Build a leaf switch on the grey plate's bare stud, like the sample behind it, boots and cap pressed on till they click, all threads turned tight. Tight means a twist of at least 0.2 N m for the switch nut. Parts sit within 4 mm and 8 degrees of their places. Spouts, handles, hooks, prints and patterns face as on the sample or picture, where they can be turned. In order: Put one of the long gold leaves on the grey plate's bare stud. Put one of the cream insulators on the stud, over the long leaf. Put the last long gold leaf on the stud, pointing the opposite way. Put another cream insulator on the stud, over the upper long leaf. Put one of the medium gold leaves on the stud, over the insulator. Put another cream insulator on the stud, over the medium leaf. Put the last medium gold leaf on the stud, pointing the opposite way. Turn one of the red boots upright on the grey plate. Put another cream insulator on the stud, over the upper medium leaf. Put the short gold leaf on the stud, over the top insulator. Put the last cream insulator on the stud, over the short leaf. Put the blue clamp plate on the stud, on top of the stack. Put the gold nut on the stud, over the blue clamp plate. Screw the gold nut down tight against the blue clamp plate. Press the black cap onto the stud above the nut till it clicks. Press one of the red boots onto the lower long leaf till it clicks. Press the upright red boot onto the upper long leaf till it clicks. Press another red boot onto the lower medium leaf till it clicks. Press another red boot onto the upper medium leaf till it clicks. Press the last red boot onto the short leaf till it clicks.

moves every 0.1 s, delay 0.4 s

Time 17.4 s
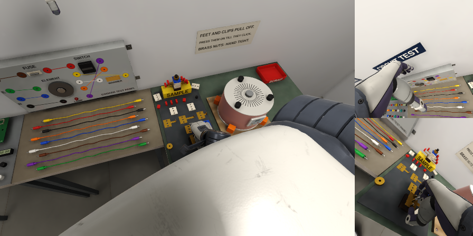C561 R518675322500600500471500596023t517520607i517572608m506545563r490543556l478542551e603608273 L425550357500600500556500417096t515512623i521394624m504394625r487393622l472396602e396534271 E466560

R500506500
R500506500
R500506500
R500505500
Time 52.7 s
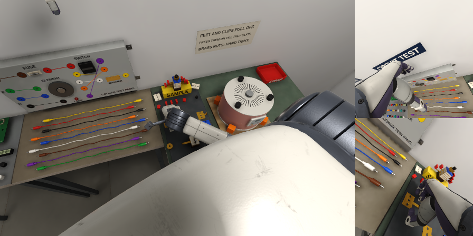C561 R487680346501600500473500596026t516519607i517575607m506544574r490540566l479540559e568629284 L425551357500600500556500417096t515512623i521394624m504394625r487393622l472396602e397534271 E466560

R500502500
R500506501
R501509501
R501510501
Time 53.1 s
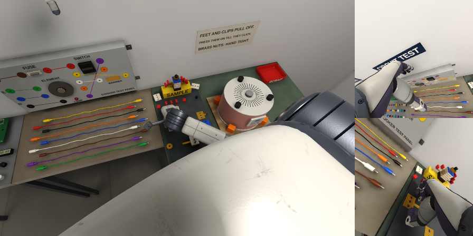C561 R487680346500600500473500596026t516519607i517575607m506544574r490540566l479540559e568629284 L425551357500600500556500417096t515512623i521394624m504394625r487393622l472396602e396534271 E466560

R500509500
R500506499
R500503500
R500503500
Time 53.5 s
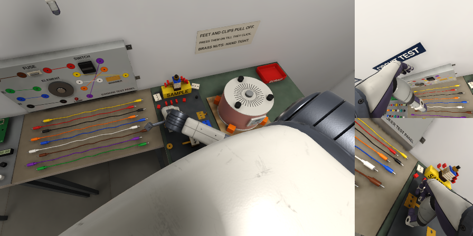C561 R487683346500600500473500596026t516519607i517575607m506544574r490540566l479540559e567629284 L425551357500600500556500417096t515512623i521394624m504394625r487393622l472396602e396534271 E466560

Rt500505500i500496501
hold
hold
Rt500499500i500499500
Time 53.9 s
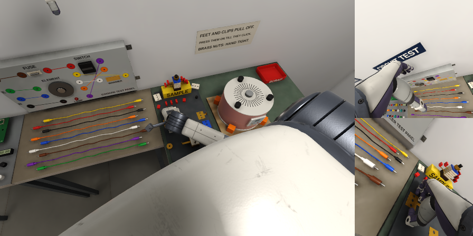C561 R487685347500600500473500596026t516519606i516575607m506544574r490540566l479540559e567629284 L425550357500600500556500417096t515512623i521394624m504394625r487393622l472396602e396534271 E466560

Rt501505498i501494498m500500498r500501498l500500499
R500502498t501511497i502489496m500500497r500500497l500500497
Rt501513496i502486495m500500497r500500497
Rm500500497r500500497l501501498
Rt501514496i502485495m500500497r500500497l501501498
Rm500500497r500500497l501501498
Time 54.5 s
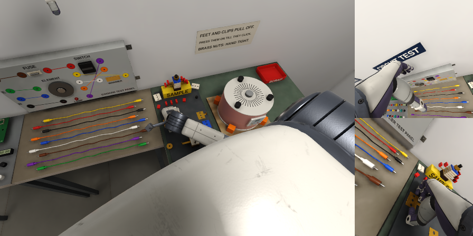C561 R487685347500600501473499596023t516521606i517573607m506544573r490540565l479540558e567629284 L425551357500600500556500417096t515512623i521394624m504394625r487393622l472396602e396534271 E466560

R500502499m500500497r500500497l500500498
R501498499
R502491498m500500497r500501497l500500498
R506481495
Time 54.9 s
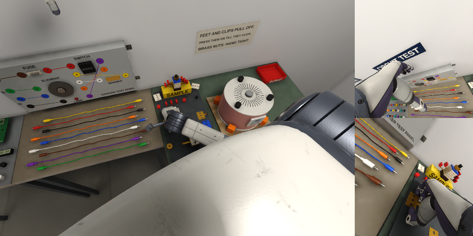C561 R487684347500600500473500596023t516521606i517573607m506544569r490540561l479540555e567629284 L425551357500600500556500417096t515512623i521394624m504394625r487393622l472396602e396534271 E466560

R514473489m500500497l500501498
R523470482
R532473474m500501498r499501499
R538477470e544480482
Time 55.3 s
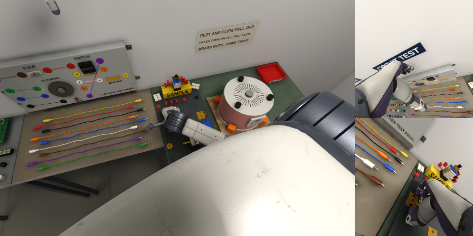C561 R487682346500600500473500596023t517521607i517573608m506544566r490541558l479541553e569629283 L425551357500600500556500417096t515512623i521394624m504394625r487393622l472396602e396534271 E466560

R540478468
R538480470
R534483473499499500500
R527490478
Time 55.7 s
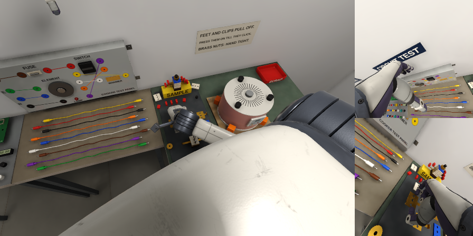C561 R499670337500600500473500596023t517521607i517573608m506545563r490542556l478541551e584623277 L425551357500600500556500417096t515512623i521394624m504394625r487393622l472396602e396534271 E466560

R518500485
R510505492
hold
hold
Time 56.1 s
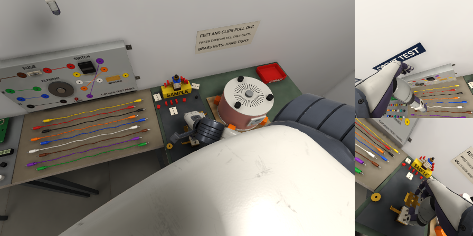C561 R514662325500600500473500596023t517521607i517573608m506545562r490542556l478542551e600612269 L425551357500600500556500417096t515512623i521394624m504394625r487393622l472396602e396534271 E466560

hold
R500501500
hold
R500501500
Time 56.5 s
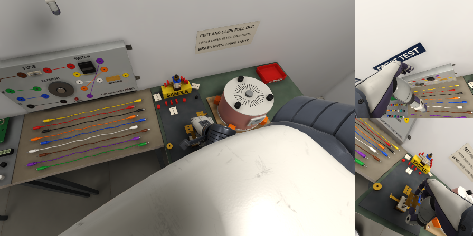C561 R518663322500600500473500596023t517521607i517573608m506545562r490542556l478542551e602609266 L425551357500600500556500417096t515512623i521394624m504394625r487393622l472396602e396534271 E466560

R499502501
R499504501
R500506500
R501506500
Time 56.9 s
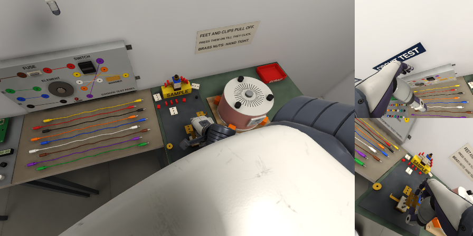C561 R518663322500600500473500596023t517521607i517573608m506545562r490542556l478542551e602609266 L425551357500600500556500417096t515512623i521394624m504394625r487393622l472396602e396534271 E466560

R500506500
R500506500
R500506500
R500506500
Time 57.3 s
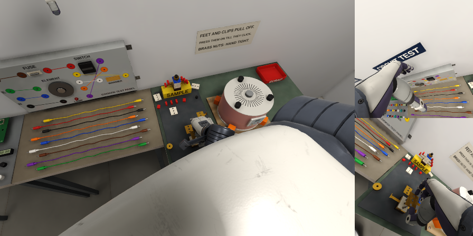C561 R518665322500600500473500596023t517521607i517573608m506545562r490542556l478542551e601610266 L425551357500600500556500417096t515512623i521394624m504394625r487393622l472396602e396534271 E466560

R500505500
R500505500
R500506500e501500502
R500506500
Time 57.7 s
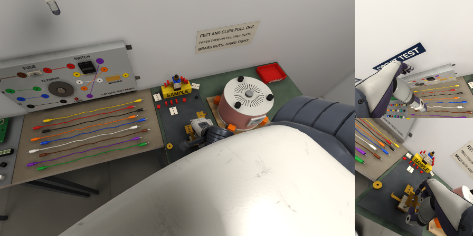C561 R518668322500600500473501596023t517521607i517573608m506545562r490542556l478542551e601610265 L425551357500600500556500417096t515512623i521394624m504394625r487393622l472396602e396534271 E466560

R500505500
R500505500
R500506500
R500506500
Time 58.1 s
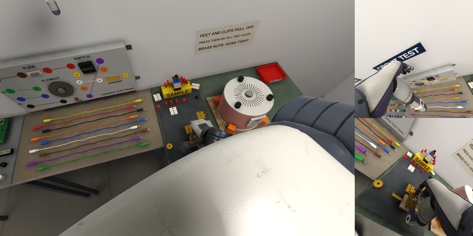C561 R518670322500600500473500596023t517521607i517573608m506545562r490542556l478542551e601611266 L425551357500600500556500417096t515512623i521394624m504394625r487393622l472396602e396534271 E466560

R500506500
R500505499
R500506499
R500506500
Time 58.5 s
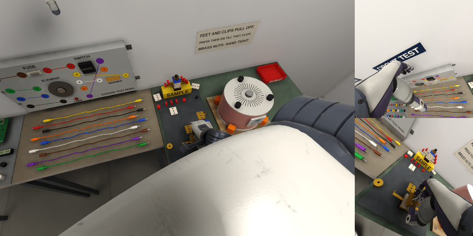C561 R518673322500600500473500596023t517521607i517573608m506545562r490542556l478542551e600611265 L425551357500600500556500417096t515512623i521394624m504394625r487393622l472396602e396534271 E466560

R500506500
R500505500
R500504500
hold
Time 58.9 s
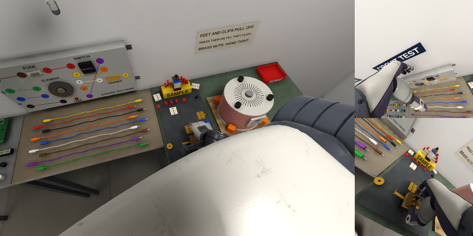C561 R518675322500600500473501596023t517521607i517573608m506545562r490542556l478542551e600612265 L425551357500600500556500417096t515512623i521394624m504394625r487393622l472396602e396534271 E466560

R500502500
hold
hold
R500500500
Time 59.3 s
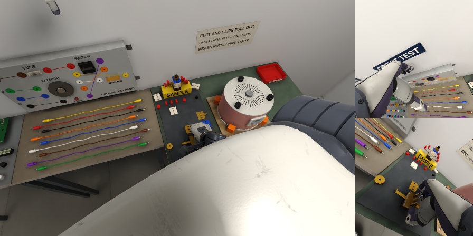C561 R518677322500600500473500596023t517521607i517573608m506545562r490542556l478542551e599612264 L425551357500600500556500417096t515512623i521394624m504394625r487393622l472396602e396534271 E466560

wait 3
Rt500510497i502490497r500501500
Rt500502499i500498499r500501500
Rt500498500i500501500r500499500
Rt500497500i500503500r500499500
Ri500503500
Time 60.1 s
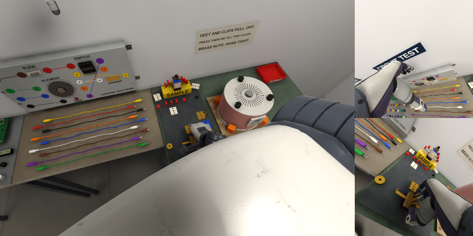C561 R518676322500600500473500596023t517521607i517573608m506545562r490542556l478542551e599612264 L425551357500600500556500417096t515512623i521394624m504394625r487393622l472396602e396534271 E466560

Rm500499504r500500503l500499501
R500498500m500499506r500499503l501498505
R500492500m500500506r500499507
R500482501t499495504i499505504m500500506l500499503
R497468505500499499500m500500505r500500504l500500502
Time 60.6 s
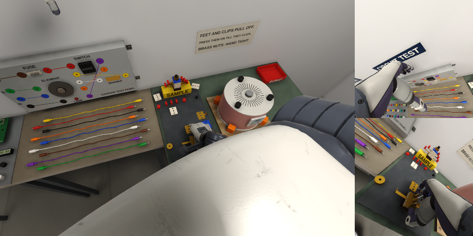C561 R518677322500600500473500596027t517518607i517575608m506545563r490541556l478541551e599612264 L425551357500600500556500417096t515512623i521394624m504394625r487393622l472396602e396534271 E466560

R492462512500499497500m500499504r500500502l500500502
R481472527500500494500t499499500r500500502
R472491540499500491500r500500502l500500502e458530543
R467511546499500490500m500500501e450529544
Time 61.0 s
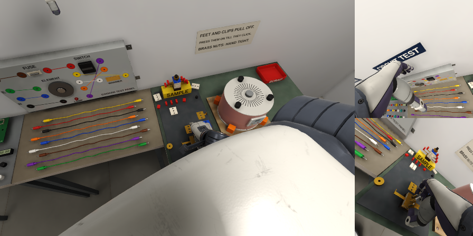C561 R518671322500600500472500596031t516515609i516578610m506544571r490540563l478539556e600611266 L425551357500600500556500417096t515512623i521394624m504394625r487393622l472396602e396534271 E466560

R468525545499500491500e450523537
R472530539499500492500l501500501
R478528531500500493500
R486523520
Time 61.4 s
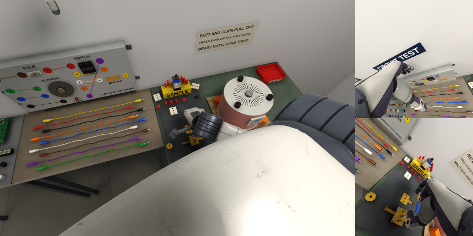C561 R509662335510599499472504596034t515513610i516580611m506543573r490540566l478539559e585621282 L425550357500600500556500417096t515512623i521394624m504394625r487393622l472396602e396534271 E466560

R492517510500500499500
R497509504
hold
hold
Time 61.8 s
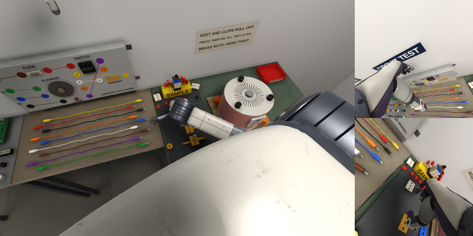C561 R498675350522598498473508596034t515513610i516580611m506543574r490540566l479539560e569627291 L425551357500600500556500417096t515512623i521394624m504394625r487393622l472396602e396534271 E466560

R501504500
R501509501
R501509500
R500507499
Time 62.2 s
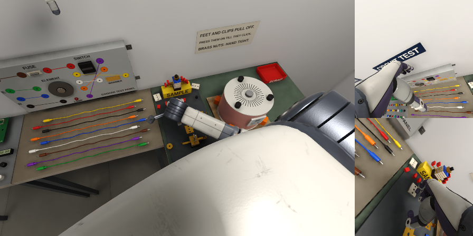C561 R497678352522597497473509596034t515513610i516580611m506543574r490540566l479539560e567627292 L425551357500600500556500417096t515512623i521394624m504394625r487393622l472396602e396534271 E466560

R501503496
R502501493500501500500
R503501492
R502501492i499500500
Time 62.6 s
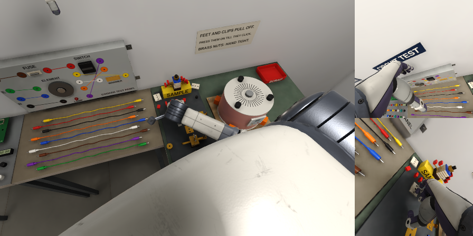C561 R497681352522598498473508596034t515513610i516580611m506543574r490540566l479539560e567627291 L425551357500600500556500417096t515512623i521394624m504394625r487393622l472396602e396534271 E466560

R502501492
R502501493
R502498496i500498500
R501495500t501504496
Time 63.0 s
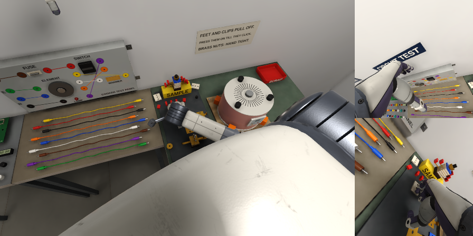C561 R498681350522598498474508596034t515513610i515582611m506543574r490540566l479539560e568628289 L425551357500600500556500417096t515512623i521394624m504394625r487393622l472396602e396534271 E466560

R499495507500500503500i500499500
R497498513501500506500t501504497
R496499520502500512500t500503499i501495497
R495499525502500516500t501512498i503484494m500500497r500500497l500500498
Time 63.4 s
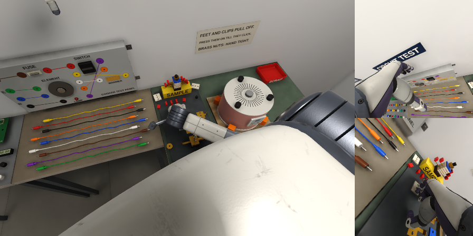C561 R499681347522598498474508596034t515513610i515581611m506543574r490540566l479539560e569628288 L425551357500600500556500417096t515512623i521394624m504394625r487393622l472396602e396534271 E466560

R497500521501501512500t500501500i501496497m500501500r500500499l500499500e507495506
R497500514501501507500t500504500i500496498l500499500
R498500507501500504500t499494501i499505501m500500502r500500502l500500501
Rr500500501
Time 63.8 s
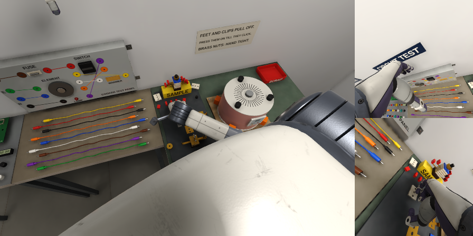C561 R497680354509600499473503596026t516519606i516577609m506543574r490540566l479539560e572626289 L425551357500600500556500417096t515512623i521394624m504394625r487393622l472396602e396534271 E466560

hold
Rt500499500
R500501500
R501504500500499499500
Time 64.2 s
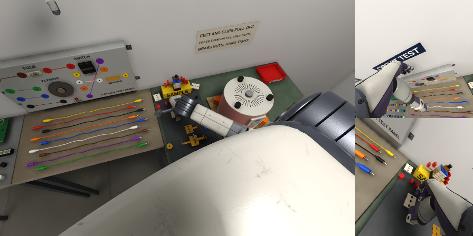C561 R495680359499600500473500596022t516521606i517573607m506544574r490540566l479539559e573626291 L425551357500600500556500417096t515512623i521394624m504394625r487393622l472396602e396534271 E466560

R501508500499498499500
R501510500
R500510501500499500500
R500507500
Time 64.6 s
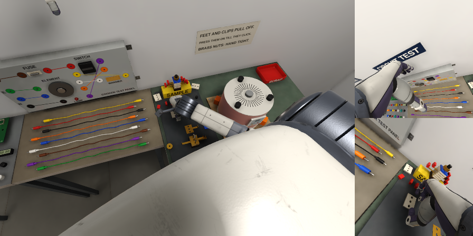C561 R495680359499600500473499596025t516519606i516575608m506544575r490540566l479539560e573626291 L425551357500600500556500417096t515512623i521394624m504394625r487393622l472396602e396534271 E466560

R500503500
R500502499
Rt501504500i501495500
R500502500i500500501
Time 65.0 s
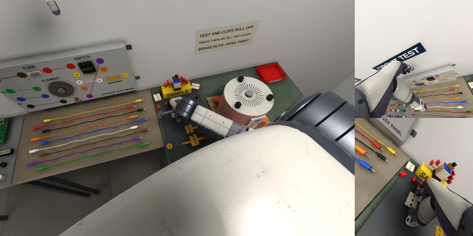C561 R496684360500600500471500596025t516519606i516575608m506544575r490540566l479539560e572626291 L425551357500600500556500417096t515512623i521394624m504394625r487393622l472396602e396534271 E466560

Rt501500500i500499500
Rt500504499i500495499m500500498r500500499l500500499
Rt501510498i502490497m500500497r500500497l501500497
Rt501514496i502486495m500500497
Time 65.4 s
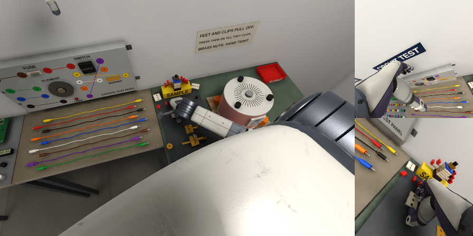C561 R496685360500600500471500596024t516520606i516574607m506544574r490540566l478539559e572626291 L425551357500600500556500417096t515512623i521394624m504394625r487393622l472396602e396534271 E466560

Rm500500497r500500497l501501497
Rt501515496i502486495m500500497r500500497l501500497
Rm500500497l500500498
Rm500500497r500500497l500500498
Rm500500497l500500498
R500500499m500500497r500501497l500501498
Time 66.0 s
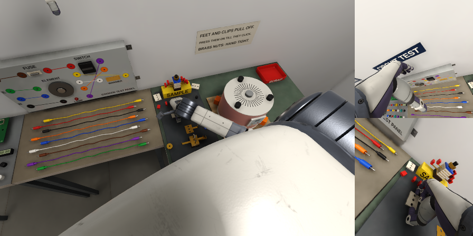C561 R496685360500600500471500596023t516521606i517573607m506544571r490540562l479540556e572626291 L425551357500600500556500417096t515512623i521394624m504394625r487393622l472396602e396534271 E466560

R501493498
R502483496m500500497l500501499
R507472489m500501498r500501499l500501499
R512466478500501500500
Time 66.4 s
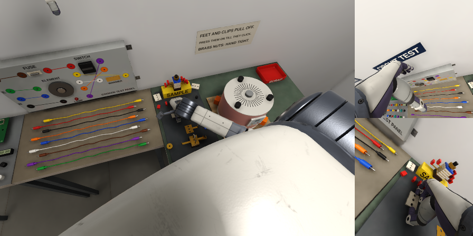C561 R496684360500600500471500596023t516521606i517573607m506544567r490540559l479540553e572626291 L425551357500600500556500417096t515512623i521394624m504394625r487393622l472396602e396534271 E466560

R519467466
R524472458t501515495m500501499r499501499l500501499
R527479453e536484472
R528483452500501500500e536481469
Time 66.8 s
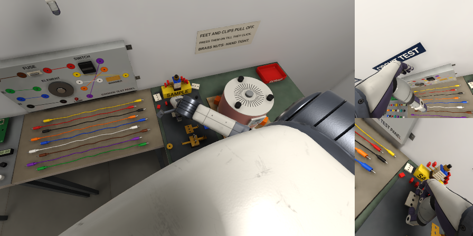C561 R498676356500600500471500596023t516521607i517573607m506544564r490541557l478541552e578624288 L425551357500600500556500417096t515512623i521394624m504394625r487393622l472396602e396534271 E466560

R526489455e531479469
R523493460
R516499471
R510504482
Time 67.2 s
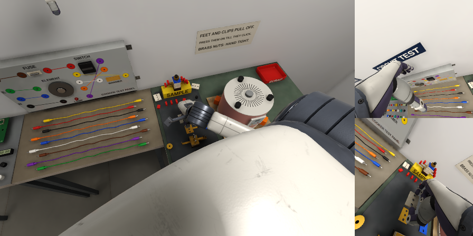C561 R508664338500600500472500596023t516521607i517573607m506545563r490542556l478542551e592617276 L425551357500600500556500417096t515512623i521394624m504394625r487393622l472396602e396534271 E466560

R505504492
hold
hold
hold
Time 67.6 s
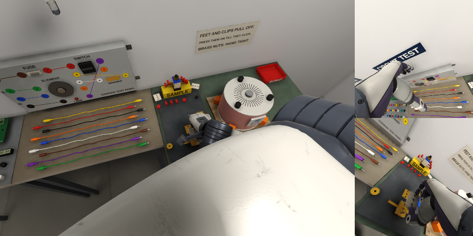C561 R517662323500600500473500596023t516521607i517573607m506545563r490542556l478542551e601610266 L425550357500600500556500417096t515512623i521394624m504394625r487393622l472396602e396534271 E466560

R500501500
R501502501498500502500
R501502501497501504500
R501503501498501503500
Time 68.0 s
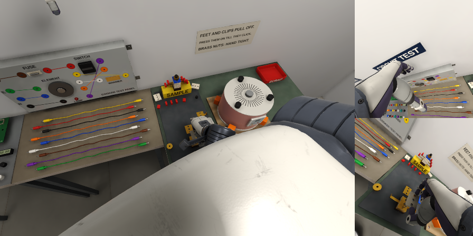C561 R517663322500600500473500596023t516521607i517573607m506545563r490542556l478542551e601610265 L425551357500600500556500417096t515512623i521394624m504394625r487393622l472396602e396534271 E466560

R500505500
R500506500
R500505500
R500505500
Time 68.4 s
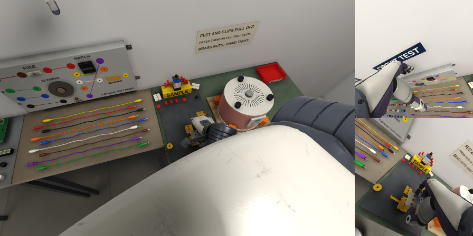C561 R518664322496600497474501596023t516521607i517573607m506545563r490542556l478542551e602609265 L425551357500600500556500417096t515512623i521394624m504394625r487393622l472396602e396534271 E466560

R500506500
R500506500
R500505500
R500505500
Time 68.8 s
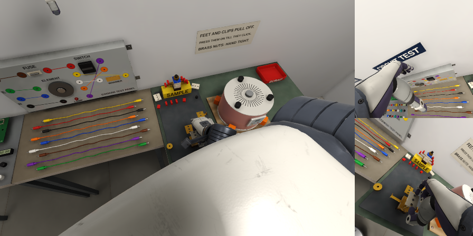C561 R518666322496600497474502596023t516521607i517573607m506545563r490542556l478542551e602609265 L425551357500600500556500417096t515512623i521394624m504394625r487393622l472396602e396534271 E466560

R500506500
R500506500
R500505500
R500505500
